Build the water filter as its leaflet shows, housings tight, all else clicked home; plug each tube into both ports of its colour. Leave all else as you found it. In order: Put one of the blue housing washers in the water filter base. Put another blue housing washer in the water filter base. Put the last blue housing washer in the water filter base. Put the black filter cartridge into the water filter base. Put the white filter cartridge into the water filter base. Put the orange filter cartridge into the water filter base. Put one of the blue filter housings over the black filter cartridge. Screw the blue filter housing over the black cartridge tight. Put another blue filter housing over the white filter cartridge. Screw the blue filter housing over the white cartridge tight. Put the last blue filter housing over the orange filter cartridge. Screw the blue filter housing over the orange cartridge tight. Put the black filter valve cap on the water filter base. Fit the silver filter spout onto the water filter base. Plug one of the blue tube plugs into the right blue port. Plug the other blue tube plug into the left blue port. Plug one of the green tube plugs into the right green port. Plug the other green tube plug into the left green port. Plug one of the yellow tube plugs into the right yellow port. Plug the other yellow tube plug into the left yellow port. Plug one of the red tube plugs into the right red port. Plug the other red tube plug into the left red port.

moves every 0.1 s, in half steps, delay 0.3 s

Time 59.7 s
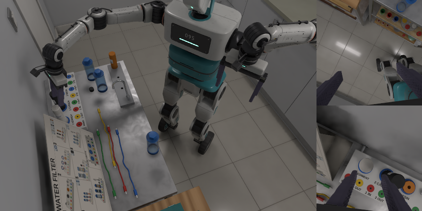C553 R385730432479597485438499579057e432672507 L575684403500600500418500557128e645632426

R570506591501486497500
R570508591501486497500
R566510593502486499500
R563510595502484499500
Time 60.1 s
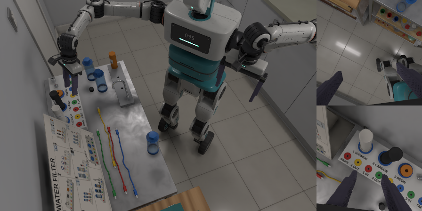C553 R398730449480596482431500573057e426673531 L575684403500600500418500557128e645632426

R560508594501484497500
R558508598501486497500
R554510600501486497500
R551510602502486499500
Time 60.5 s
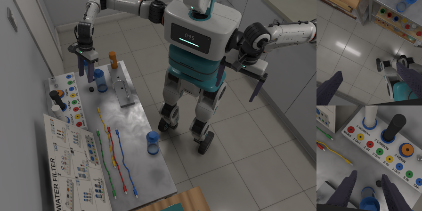C553 R412732469482596480424499565057e428677554 L575684403500600500418500557128e645632426

R546510603502486499500
R543510605503484498500e575538593
R541510606502484496500
R539510605501486497500
